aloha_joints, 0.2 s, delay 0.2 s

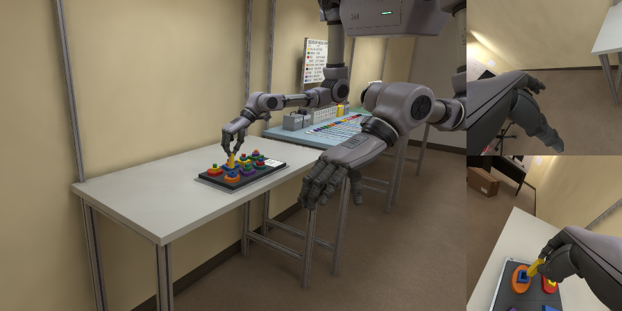R joints -14 1 102 7 -45 -6, 420 -257 982, 12 4 -99, 99 7 12, 1, tips 15 39 123, 22 61 126, 5 49 123, -12 43 56, -28 41 50. L joints -3 20 105 22 -58 -7, 493 358 1074, 12 3 -99, -98 18 -11, 96, tips 15 12 123, 26 -105 124, 5 -106 125, -16 -106 122, -40 -102 103. Torso joints 726. Base. Camera 908 787 1340, -41 -86 -31, -91 42 2
[-0.044, 0.348, 1.834, 0.384, -1.015, -0.116, 1.00, 0.015, 0.012, 0.123, 0.026, -0.105, 0.124, 0.005, -0.106, 0.125, -0.016, -0.106, 0.122, -0.040, -0.102, 0.103, -0.240, 0.010, 1.787, 0.115, -0.786, -0.104, 0.01, 0.015, 0.039, 0.123, 0.022, 0.061, 0.126, 0.005, 0.049, 0.123, -0.012, 0.043, 0.056, -0.028, 0.041, 0.050, 0.726, 0.000, 0.000, 0.000]

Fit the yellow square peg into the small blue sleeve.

[-0.044, 0.349, 1.834, 0.385, -1.014, -0.116, 1.00, 0.015, 0.012, 0.123, 0.026, -0.105, 0.124, 0.005, -0.106, 0.125, -0.016, -0.106, 0.122, -0.040, -0.102, 0.103, -0.238, -0.007, 1.761, 0.110, -0.764, -0.114, 0.00, 0.019, 0.063, 0.112, 0.020, 0.041, 0.118, 0.005, 0.044, 0.121, -0.012, 0.043, 0.056, -0.028, 0.041, 0.050, 0.726, 0.000, 0.000, 0.000]
